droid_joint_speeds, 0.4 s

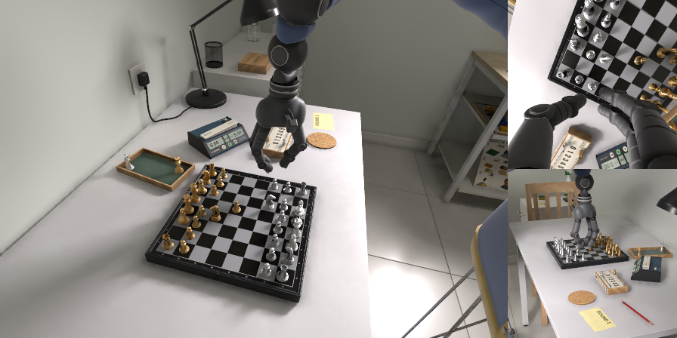R joints 117 46 -117 130 -73 10 141, 587 -230 103, 0 0 -100, 87 50 0, 20, tips 0 -22 177, 15 20 178, -15 21 178. Torso joints 537. Camera 442 338 532, 26 -74 -62, -93 -36 4

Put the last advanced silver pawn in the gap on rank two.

[-0.10, -0.01, -0.07, -0.01, 0.07, -0.14, -0.01, 0.90, 0.000, 0.005, -0.002, 0.000, -0.003, 0.000, 0.000, -0.004, -0.001, 0.000]
